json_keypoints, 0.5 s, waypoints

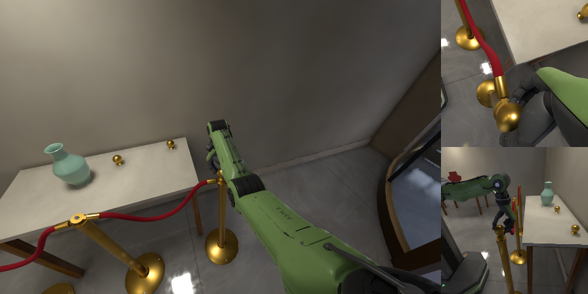R 605 -171 943, -48 -36 -80, 63 49 -60, 44, tips 15 16 124, 24 74 126, 6 75 125, -11 42 56. Base. Camera 131 -23 1546, 71 -21 -67, -28 -96 0
{"arm": {"points": [663.1, -127.4, 1039.0, 585.4, -186.6, 962.4, 625.6, -155.2, 923.9], "thumb": [15.4, 15.8, 124.4], "index": [24.1, 74.0, 125.5], "middle": [6.5, 75.4, 125.5], "ring": [-10.6, 42.4, 55.8]}, "base": [0.0, 0.0, 0.000]}

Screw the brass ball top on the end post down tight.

{"arm": {"points": [669.0, -208.4, 1039.2, 588.9, -165.0, 957.2, 623.0, -185.9, 927.9], "thumb": [16.2, 31.6, 122.2], "index": [22.6, 65.6, 124.2], "middle": [5.6, 65.8, 123.3], "ring": [-10.7, 42.5, 55.6]}, "base": [-0.6, 0.0, 0.000]}
